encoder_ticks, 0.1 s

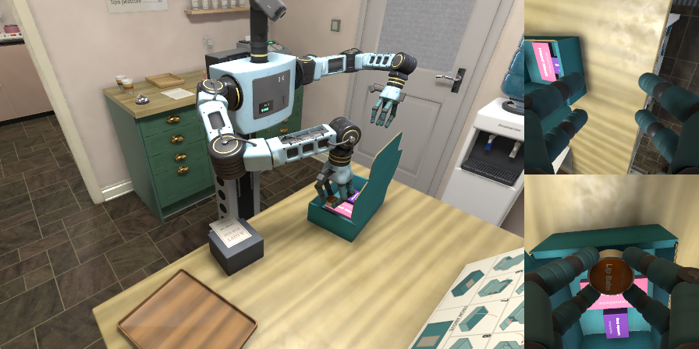R joints 72 35 -72 97 77 -99 -120, 483 -125 118, -1 0 -100, -100 2 1, 18, tips 19 -17 130, 19 17 130, -19 17 130, -19 -18 130. L joints 87 83 -77 111 115 -87 -60, 412 295 215, 0 -42 -91, 0 91 -42, 43, tips 18 30 131, 19 -30 131, -19 -30 130, -19 30 131. Torso joints 734. Base. Camera 812 -763 663, -58 60 -55, 72 70 -1
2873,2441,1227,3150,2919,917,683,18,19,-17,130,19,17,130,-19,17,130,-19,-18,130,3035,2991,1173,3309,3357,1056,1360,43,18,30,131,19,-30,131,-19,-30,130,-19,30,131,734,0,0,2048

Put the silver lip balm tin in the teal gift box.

2835,2372,1184,3090,2867,979,646,3,19,-12,128,20,5,126,-18,7,126,-18,-4,125,3036,2990,1173,3310,3358,1056,1361,43,18,29,130,19,-30,131,-19,-29,131,-19,30,131,733,0,0,2048
